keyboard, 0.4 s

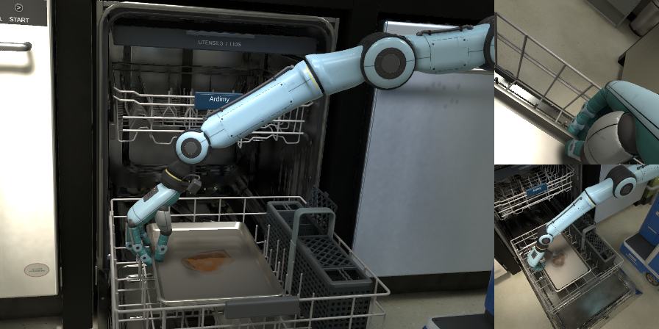R -161 561 1112, 18 98 4, -96 18 -23, 3, tips 18 49 147, 25 69 149, 5 70 149, -15 72 144, -33 66 130. Camera 725, 2 29 96, 100 -8 0

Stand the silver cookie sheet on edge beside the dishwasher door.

> d8 r52 w2 x3
